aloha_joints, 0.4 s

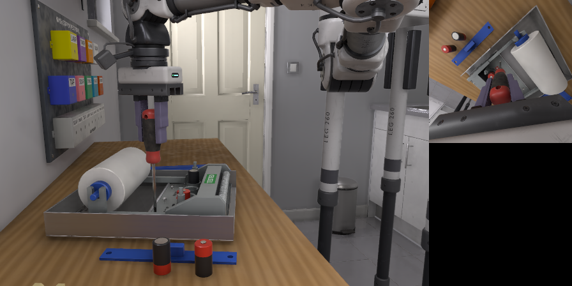R joints -53 106 84 115 73 88 -93, 672 -47 174, 0 0 -100, 52 -86 0, 31. Torso joints 675. Base. Camera 861 565 278, -45 -87 -19, -89 46 -1
[-0.931, 1.847, 1.470, 2.004, 1.273, 1.543, -1.624, 0.28, 0.675, 0.000, 0.000, 0.000]

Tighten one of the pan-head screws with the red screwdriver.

[-0.925, 1.755, 1.418, 2.004, 1.335, 1.629, -0.676, 0.19, 0.675, 0.000, 0.000, 0.000]
